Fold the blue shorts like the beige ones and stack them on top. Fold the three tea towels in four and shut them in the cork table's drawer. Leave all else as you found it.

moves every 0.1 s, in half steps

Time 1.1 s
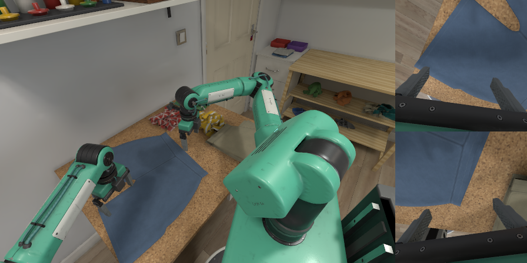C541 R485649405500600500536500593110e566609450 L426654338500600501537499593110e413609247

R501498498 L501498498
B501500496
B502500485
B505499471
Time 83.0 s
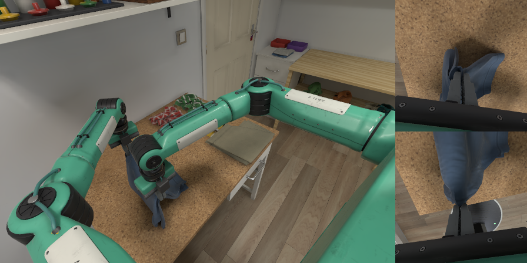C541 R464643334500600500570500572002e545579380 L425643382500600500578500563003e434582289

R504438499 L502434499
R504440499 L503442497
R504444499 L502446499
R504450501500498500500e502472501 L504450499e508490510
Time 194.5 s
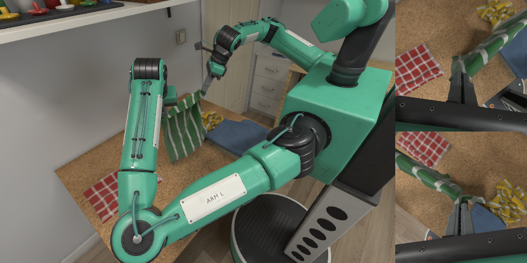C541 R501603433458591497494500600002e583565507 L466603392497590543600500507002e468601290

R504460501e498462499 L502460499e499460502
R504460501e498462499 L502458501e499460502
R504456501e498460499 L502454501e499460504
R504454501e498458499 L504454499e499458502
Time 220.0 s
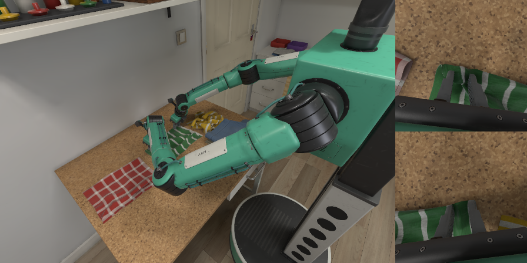C541 R457693482471594520556500583026e559605478 L428693438470594518552500585025e475628342

hold
hold
R505508497499500498492 L502502501500500500493
hold
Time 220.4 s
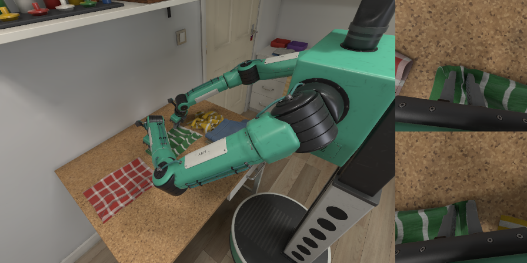C541 R457693482472594520556499583018e559605478 L428693438470594518552500585019e475628342

hold
R505508497498500499494 L502502501501500498493
hold
L502504501
hold
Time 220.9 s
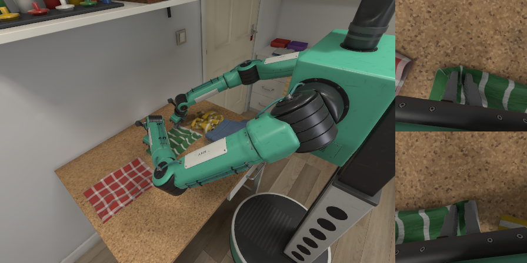C541 R457693482472594519556499583013e559605478 L428693438471594518553500585013e475628342

R505508497500500500493 L502502499500500500494
R505508497500500500493 L502502499500500500494
L499504496
hold
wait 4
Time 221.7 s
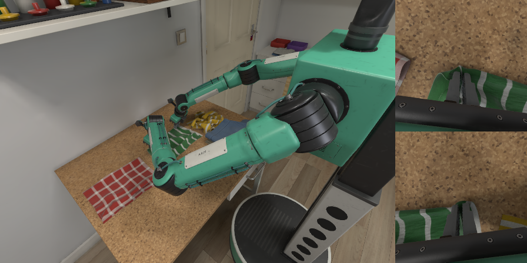C541 R457693481471594520556500583007e559605478 L428693439471594519553499585006e475628342

hold
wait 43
R512488495 L502484492498502501500
R516466488498502499500 L506464487498504501500
R520450489500504500490e508466533 L508450484
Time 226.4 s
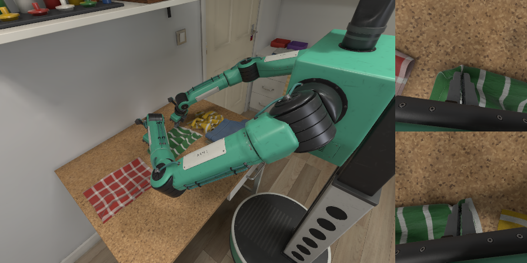C541 R458689479471594519556501583004e560603481 L429689438471594519554500584004e474627340

R522446487501504498500e505462528 L511446482498504499500
R522446487501504498500 L511446482
R523448485501504498500 L509448480498504501500
R522448487501504498500 L511448480499506502500e487476478
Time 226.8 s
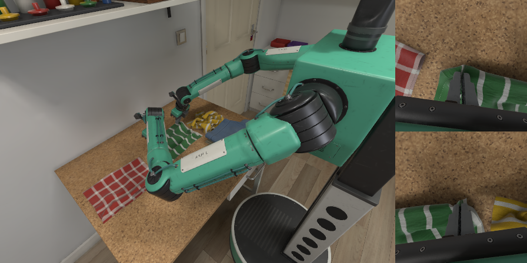C541 R462678475472594519558500581002e562596488 L432678434472594520557500582004e472624335

R524450486501504498500 L513448481
R525450484501504498500 L514448479498504499500
R525450482501504498500 L514450477496504499500
R525450482501504498500 L515450475496504499500
